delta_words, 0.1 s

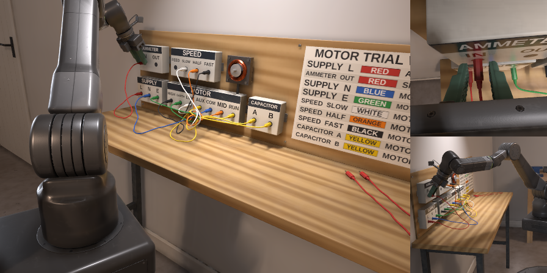R -269 132 1285, 35 82 46, 80 0 -61, 26. Base. Camera 1187, 2 34 94, 100 -5 0

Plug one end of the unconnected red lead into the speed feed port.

R left 4 up 12 near 7 tipaway 0 close 3 B500500500
